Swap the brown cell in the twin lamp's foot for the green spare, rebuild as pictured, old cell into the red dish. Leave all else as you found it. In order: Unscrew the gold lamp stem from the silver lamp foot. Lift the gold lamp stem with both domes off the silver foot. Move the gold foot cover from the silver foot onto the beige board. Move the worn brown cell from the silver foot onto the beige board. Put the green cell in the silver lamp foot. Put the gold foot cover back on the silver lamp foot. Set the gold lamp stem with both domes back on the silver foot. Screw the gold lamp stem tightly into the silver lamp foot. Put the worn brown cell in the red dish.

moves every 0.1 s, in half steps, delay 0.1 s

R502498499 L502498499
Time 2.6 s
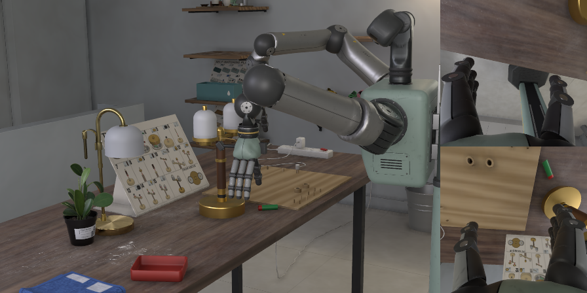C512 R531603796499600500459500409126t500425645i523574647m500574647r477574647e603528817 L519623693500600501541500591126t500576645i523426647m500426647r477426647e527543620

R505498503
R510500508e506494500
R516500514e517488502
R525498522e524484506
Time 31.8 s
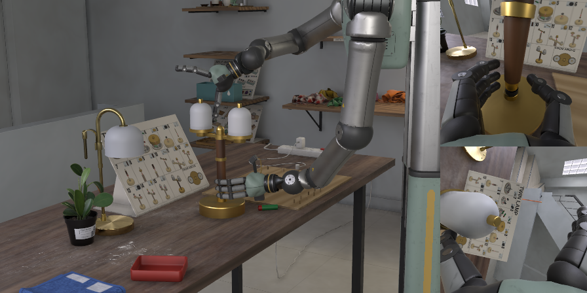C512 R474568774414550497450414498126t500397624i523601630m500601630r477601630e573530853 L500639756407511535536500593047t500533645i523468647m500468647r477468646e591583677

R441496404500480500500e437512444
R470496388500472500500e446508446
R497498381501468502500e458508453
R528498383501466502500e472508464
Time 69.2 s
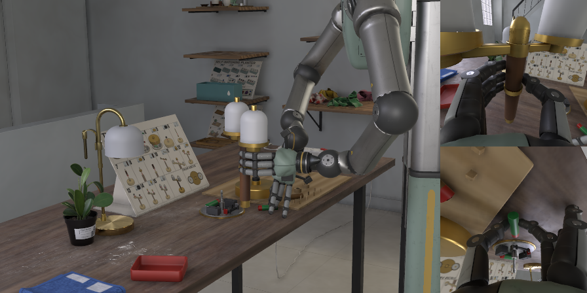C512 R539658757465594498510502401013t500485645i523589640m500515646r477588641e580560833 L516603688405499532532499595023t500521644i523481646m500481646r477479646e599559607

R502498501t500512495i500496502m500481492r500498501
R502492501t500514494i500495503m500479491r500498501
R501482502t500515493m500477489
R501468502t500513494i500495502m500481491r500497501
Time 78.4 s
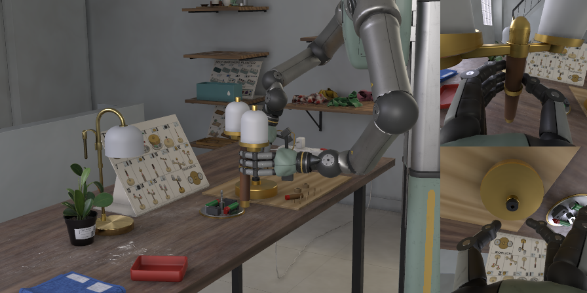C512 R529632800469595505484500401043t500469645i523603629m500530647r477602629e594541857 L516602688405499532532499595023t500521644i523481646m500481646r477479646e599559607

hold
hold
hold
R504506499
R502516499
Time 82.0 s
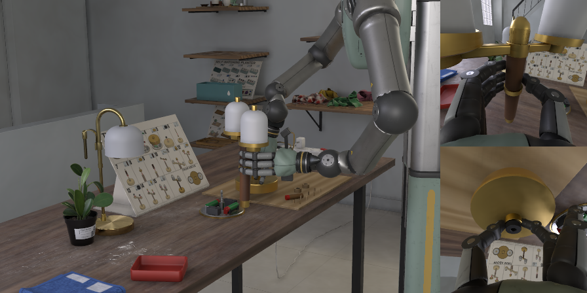C512 R529641799469595504485500401024t500478644i523592638m500520646r477592638e595544855 L516603688405499532532499595023t500521644i523481646m500481646r477479646e599559607

R501444502i500497502r500497502
R501456502i500496502r500497502
R502470499
hold
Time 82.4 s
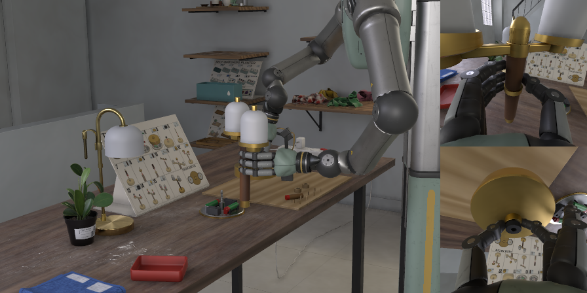C512 R529629800469595504485500401024t500478644i523588641m500520646r477588641e594540857 L516603688405499532532499595023t500521644i523481646m500481646r477479646e599559607

R502494499i500497502
Ri500496502
hold
hold
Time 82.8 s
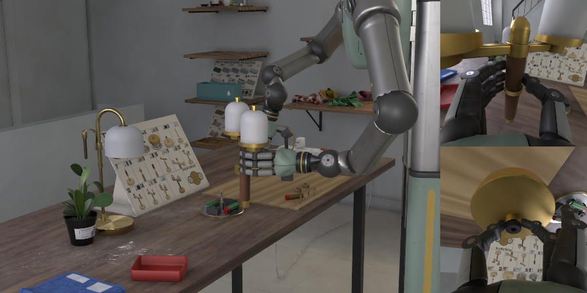C512 R529628799470595504485500401024t500478644i523584643m500520646r477586642e594540857 L516603688405499532532499595023t500521644i523481646m500481646r477479646e599559607

hold
R495496489500498500500i500498501
R485496477500494500500
R472496458500490500500
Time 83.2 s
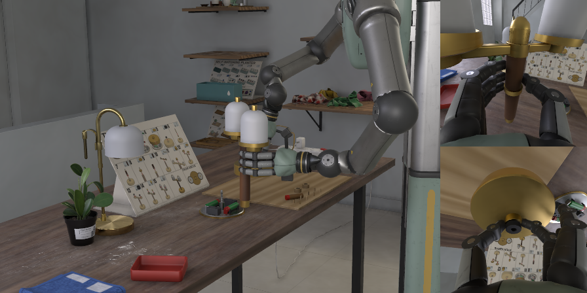C512 R528628798470595504486500401024t500478644i523580644m500520646r477586642e593540857 L516602688405499532532499595023t500521644i523481646m500481646r477479646e599559607

R463496440500488500500
R455496427500484500500e436526453
R451496426501484502500e434522447
R453496426501484502500e437520444
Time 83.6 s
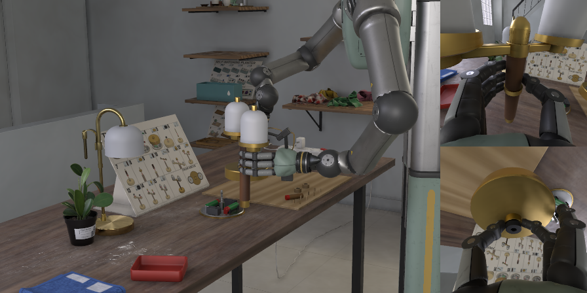C512 R519627785469595501496500400024t500478644i523579645m500520646r477586642e583546849 L516603688405499532532499595023t500521644i523481646m500481646r477479646e599559607

R455496427500484500500
R453496428500484500500
R453496428500484500500
R453496428500484500500
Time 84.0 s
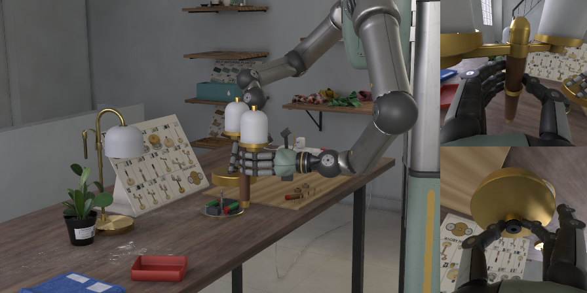C512 R508628768470595497509500400024t500478644i523579645m500520646r477586642e570550837 L516603688405499532532499595023t500521644i523481646m500481646r477479646e599559607

R458496437501486502500
R470496452499488502500
R484494471498492501500
R495496489
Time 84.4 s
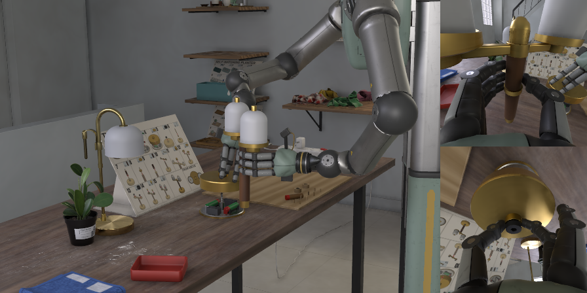C512 R500628756470595494518500402024t500478644i523579645m500520646r477586642e561551825 L516603688405499532532499595023t500521644i523481646m500481646r477479646e599559607

hold
R502496501
hold
hold
hold
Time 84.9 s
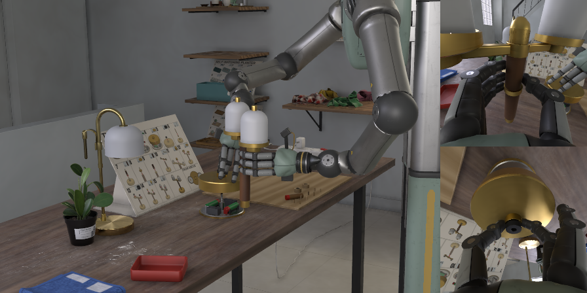C512 R499627754470595494519500402024t500478644i523579645m500520646r477586642e559551823 L516603688405499532532499595023t500521644i523481646m500481646r477479646e599559607

R503496503
R503494503
R503494503
hold
hold
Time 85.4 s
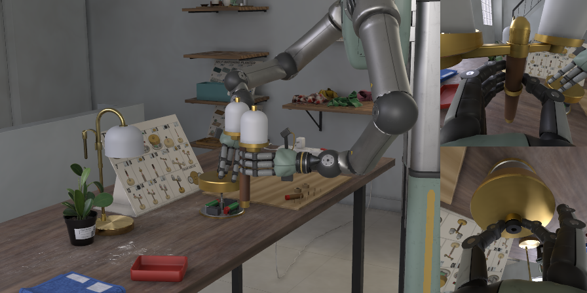C512 R499627755470595494519500402024t500478644i523579645m500520646r477586642e559551824 L516603688405499532532499595023t500521644i523481646m500481646r477479646e599559607

hold
R502502501
R502510501
R504520501
R502528499501500502500
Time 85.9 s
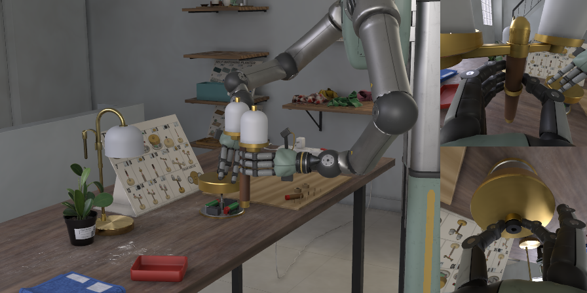C512 R499629755470595494519500402024t500478644i523579645m500520646r477586642e560551824 L516603688405499532532499595023t500521644i523481646m500481646r477479646e599559607

R502532501
R504528501
R502524501
R502522501
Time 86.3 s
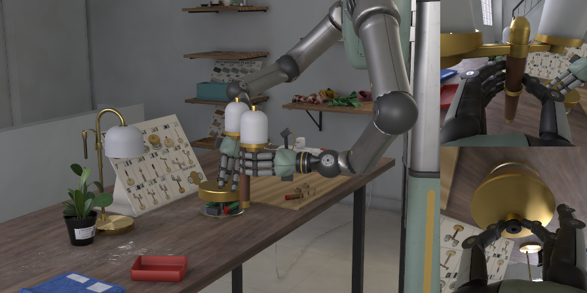C512 R499636755469595494519500402024t500478644i523579645m500520646r477586642e561553823 L516603688405499532532499595023t500521644i523481646m500481646r477479646e599559607

R502518501
R504516501
R504516501
R505518503
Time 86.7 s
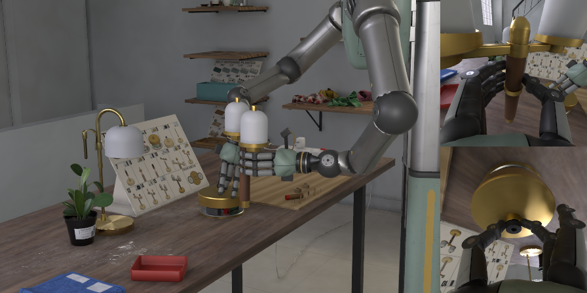C512 R499641755469595494519500402024t500478644i523579645m500520646r477586642e562554822 L516603688405499532532499595023t500521644i523481646m500481646r477479646e599559607

R502518501
R502516499
R502514501
R504514501
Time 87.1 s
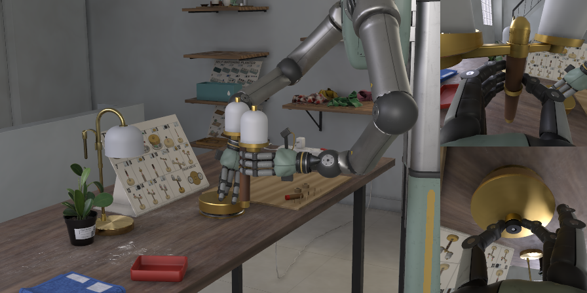C512 R499646755469595494519500402024t500478644i523579645m500520646r477586642e562555821 L516603688405499532532499595023t500521644i523481646m500481646r477479646e599559607

R504510501
R502504501
hold
hold
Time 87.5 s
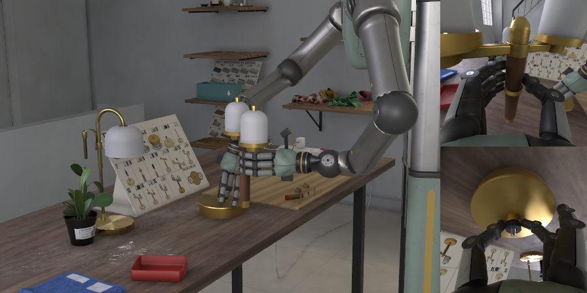C512 R499648755469595494519500402024t500478644i523579645m500520646r477586642e563556820 L516603688405499532532499595023t500521644i523481646m500481646r477479646e599559607

R502500501t500513495m500480492
Rt500499500m500499500 Lt500470485i500517494r500516494
Rm500501500
hold
Rt500499500
Rm500501500
Rt500495500i500502499m500505500r500501499
Rt500491500i500512493m500509500r500508494
Rt500490500i500514492m500510500r500512491
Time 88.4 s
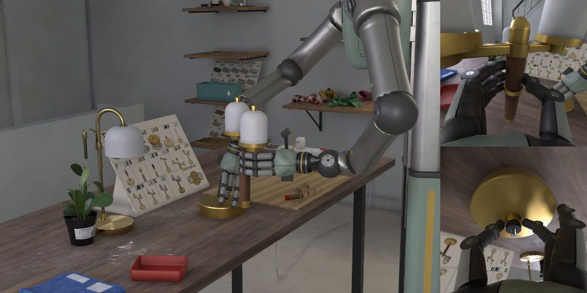C512 R499648755469595494519500402031t500475644i523580645m500524646r477586642e563556820 L516603688405499532532499595022t500521644i523481646m500481646r477478646e599559607

Rt500491501i500514492m500509501r500513490
Rt500493501i500512491m500507501r500510492
Rt500498500i500510491m500503501r500507494
R502494501t500495502i500508493m500507502
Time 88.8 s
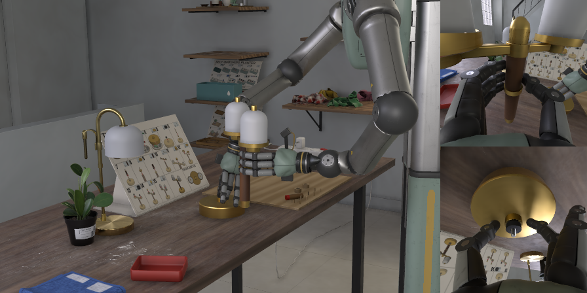C512 R499648755469595494519500402048t500466645i523596635m500531646r477599632e563556820 L516603688405499532532499595022t500521644i523481646m500481646r477478646e599559607

R502486501t500481504i500508493m500520504
R501468502t500468503i500507494m500536502
R501446502t500464499i500504496m500536499
R500428506499506502500i500502498m500525496e492480517 L502494506
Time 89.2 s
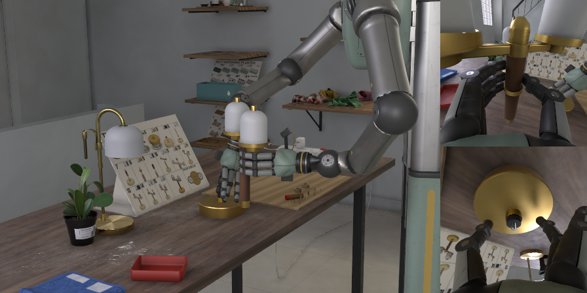C512 R499644755469595494519500402092t500446649i523602630m500556650r477602629e563555821 L516603688405499532532499595022t500521644i523481646m500481646r477478646e599559607

R495422518493516506500t500483496e499480527 L498494517
R489418534489530511500 L495494535
R486416549481542515500t500496498 L491494552
R483414559477550521500t500499499m500501500 L489494565
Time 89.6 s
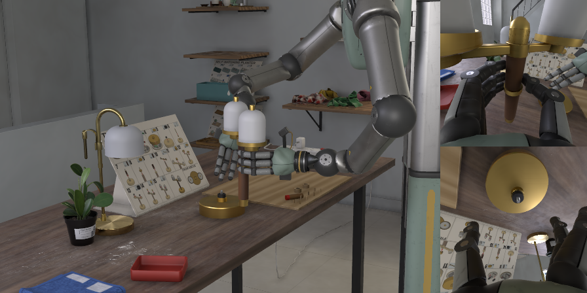C512 R497626760462592494503494400126t500425646i523603629m500573646r477602629e564552828 L515603693405499532532499595022t500521644i523481646m500481646r477478646e599561609

R482414563475552521500 L488494572498502501500
R479414562473552522500 L488494572e485534545
R477414562471550522500 L488494570e483534550
R477412560466550522500 L486496572
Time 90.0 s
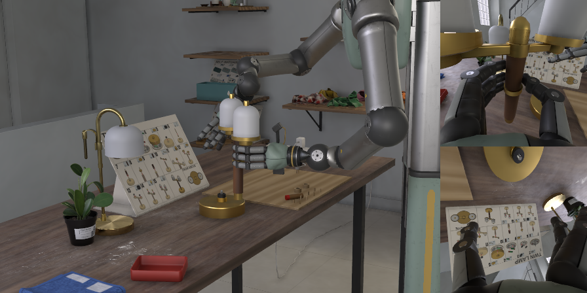C512 R492607773446584494468472409126t500425645i523603629m500574646r477602629e573549840 L512602708405499532532500595022t500521644i523481646m500481646r477478646e597569619

R479412562465548522500 L486494572
R481414561463546523500 L488494570
R479412562461544523500e549470545 L488494570
R479412560459540524500e549466543 L488494572
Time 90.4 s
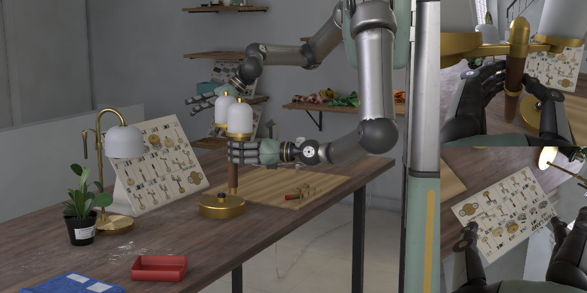C512 R486589787431572494446444437126t500425645i523603629m500574646r477602629e584544851 L508602723405500532532500595022t500521644i523481646m500481646r477478646e595576631

R477412560457540524500 L486494572
R478416558454538523500 L488496570e482520563
R480420555456532522500 L487494568
R483432546463526518500 L487494568
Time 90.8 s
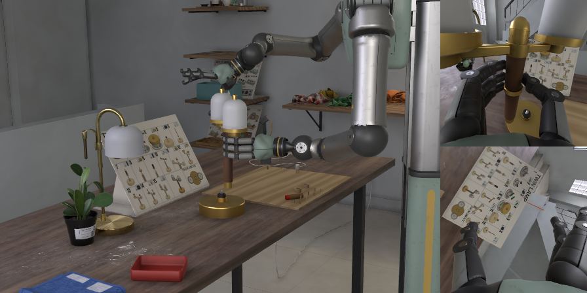C512 R481570800418558494445420477126t500425645i523603629m500574647r477602629e594538859 L505602739405499532532500595022t500521644i523481646m500481646r477478646e593581645

R491452527476518513500 L487494566499500498500
R495474514488510508500 L489498559
R499488504 L490502548
L496510530
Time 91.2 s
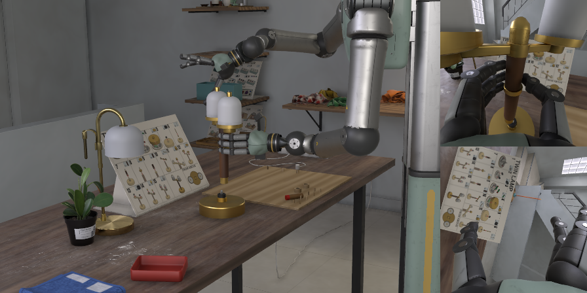C512 R478561807414550495450413497126t500425645i523603629m500574647r477602629e599535862 L501602753405500532532500595022t500521644i523481646m500481646r477478646e591583659

L501514512
L502514499e492498508
L503508497
L501504498
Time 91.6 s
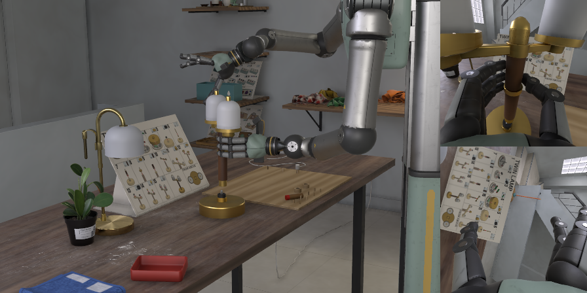C512 R478561806414550495450413497126t500425645i523603629m500574647r477602629e600534862 L501606756405500532532500595022t500521644i523481646m500481646r477478646e590584665

hold
hold
hold
hold
hold
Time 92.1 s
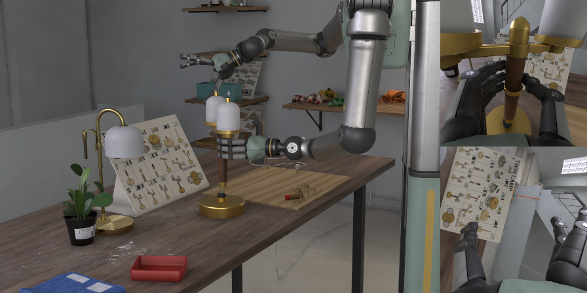C512 R478561807414550495450413497126t500425645i523603629m500574647r477602629e600534862 L501606757405500533533500595022t500521644i523481646m500481646r477478646e590583665

hold
R502496493 L502494493
hold
hold
hold
